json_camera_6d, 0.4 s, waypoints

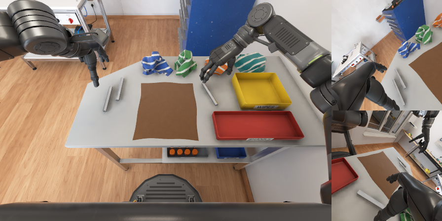R 209 -142 599, 0 53 85, -95 27 -17, 96, tips 15 -12 123, 23 105 124, 6 106 125, -10 40 66, -22 39 60. L -220 -136 494, 0 53 85, 0 85 -53, 96, tips 15 12 123, 23 -105 124, 6 -106 125, -10 -40 66, -21 -39 60. Base. Head 0 55. Camera 555, 0 -53 -85
{"right": {"position": [0.209, -0.142, 0.599], "rotation": [0.319, 0.804, -0.501, -0.948, 0.272, -0.167], "gripper": 0.096, "thumb": [0.015, -0.012, 0.123], "index": [0.023, 0.105, 0.124], "middle": [0.006, 0.106, 0.125], "ring": [-0.010, 0.040, 0.066], "little": [-0.022, 0.039, 0.060]}, "left": {"position": [-0.220, -0.136, 0.494], "rotation": [1.000, 0.003, -0.002, -0.004, 0.847, -0.532], "gripper": 0.096, "thumb": [0.015, 0.012, 0.123], "index": [0.023, -0.105, 0.124], "middle": [0.006, -0.106, 0.125], "ring": [-0.010, -0.040, 0.066], "little": [-0.021, -0.039, 0.060]}, "base": [0.000, 0.000, 0.000], "head": [0.001, 0.960]}

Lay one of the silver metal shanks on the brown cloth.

{"right": {"position": [0.209, -0.141, 0.602], "rotation": [0.319, 0.804, -0.502, -0.948, 0.272, -0.167], "gripper": 0.067, "thumb": [0.015, 0.007, 0.124], "index": [0.024, 0.084, 0.125], "middle": [0.006, 0.087, 0.125], "ring": [-0.010, 0.040, 0.066], "little": [-0.022, 0.039, 0.060]}, "left": {"position": [-0.228, -0.137, 0.500], "rotation": [0.987, 0.139, -0.086, -0.164, 0.834, -0.527], "gripper": 0.067, "thumb": [0.015, -0.007, 0.124], "index": [0.024, -0.084, 0.126], "middle": [0.006, -0.087, 0.125], "ring": [-0.010, -0.040, 0.067], "little": [-0.021, -0.038, 0.060]}, "base": [0.000, 0.000, 0.000], "head": [0.002, 0.959]}
